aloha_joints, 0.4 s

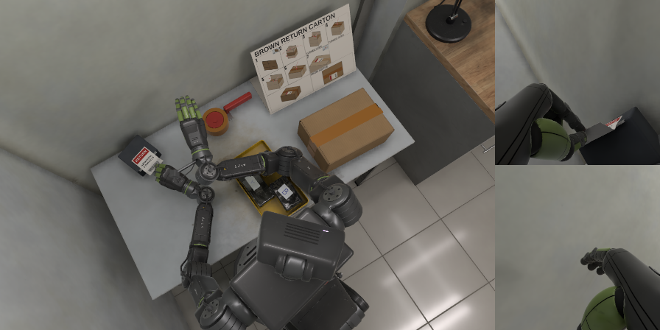R joints 45 10 -55 99 -49 -87 67, 609 -102 309, 77 -36 -52, 47 -23 85, 96, tips 15 -20 118, 21 113 119, 4 114 121, -13 114 117, -27 110 98. L joints 31 5 -57 65 -75 -68 105, 627 86 95, 83 29 -47, -45 -15 -88, 0, tips 14 -44 123, 16 -54 125, 6 -45 62, -10 -43 56, -22 -42 51. Torso joints 423. Base. Camera 34 51 1482, 25 -15 -96, -68 -73 -6
[0.532, 0.092, -1.000, 1.135, -1.317, -1.192, 1.826, 0.00, 0.014, -0.044, 0.123, 0.016, -0.054, 0.125, 0.006, -0.045, 0.062, -0.010, -0.043, 0.056, -0.022, -0.042, 0.051, 0.783, 0.181, -0.957, 1.727, -0.864, -1.525, 1.162, 1.00, 0.015, -0.020, 0.118, 0.021, 0.113, 0.119, 0.004, 0.114, 0.121, -0.013, 0.114, 0.117, -0.027, 0.110, 0.098, 0.423, 0.000, 0.000, 0.000]

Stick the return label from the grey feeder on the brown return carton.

[0.463, 0.212, -0.982, 1.501, -1.208, -1.207, 1.588, 0.00, 0.017, -0.054, 0.119, 0.019, -0.040, 0.120, 0.006, -0.045, 0.062, -0.010, -0.043, 0.056, -0.022, -0.042, 0.051, 0.783, 0.180, -0.958, 1.722, -0.865, -1.523, 1.165, 1.00, 0.015, -0.020, 0.118, 0.021, 0.114, 0.119, 0.004, 0.114, 0.121, -0.013, 0.114, 0.117, -0.029, 0.113, 0.096, 0.424, 0.000, 0.000, 0.000]
